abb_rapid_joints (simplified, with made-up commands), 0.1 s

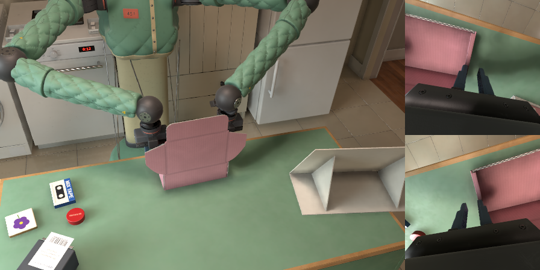R joints 87 28 -96 94 87 -83 63, 812 -29 91, 0 1 -100, -5 100 1, 24. L joints 107 42 -123 101 99 -66 59, 793 234 93, 0 0 -100, -10 100 0, 24. Torso joints 722. Base. Camera 1851 -88 1092, -74 17 -66, 20 98 3
T_ROB_R: MoveAbsJ [87.4,28.5,-95.6,93.7,87.0,-82.7,62.6], v10, fine, tool0;
T_ROB_R: g_MoveTo 24.0;
T_ROB_L: MoveAbsJ [107.4,42.1,-123.3,101.4,98.7,-66.5,59.2], v10, fine, tool0;
T_ROB_L: g_MoveTo 24.2;
Set_torso [722.4];
Set_base [0.0,0.0,0.0];

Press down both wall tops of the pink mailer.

T_ROB_R: MoveAbsJ [87.1,28.1,-96.2,93.3,86.6,-82.9,62.6], v50, fine, tool0;
T_ROB_R: g_MoveTo 23.9;
T_ROB_L: MoveAbsJ [106.7,41.9,-123.4,100.9,98.3,-66.0,59.2], v40, fine, tool0;
T_ROB_L: g_MoveTo 24.3;
Set_torso [721.4];
